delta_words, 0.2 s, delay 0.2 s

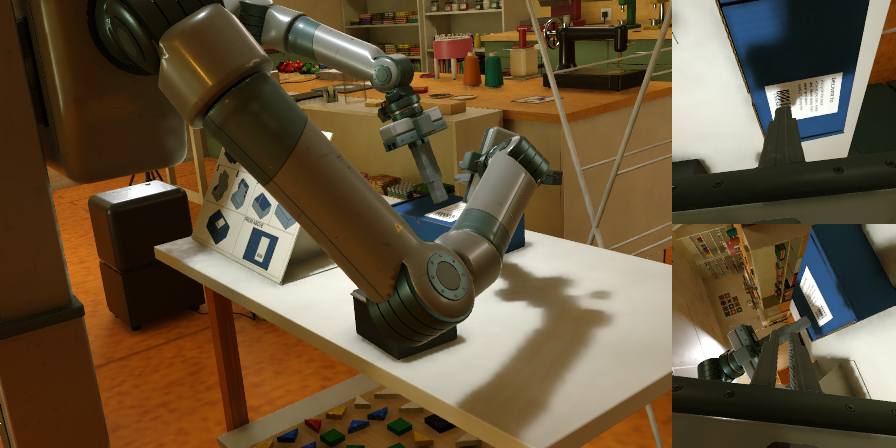R 203 333 1341, -16 25 96, -40 87 -29, 14. L 166 401 1443, 28 93 -22, 80 -10 59, 0. Base. Camera 516, -3 29 96, 100 10 0

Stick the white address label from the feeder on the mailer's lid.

R right 1 open 62 L left 18 up 56 away 30 open 78 B500500500
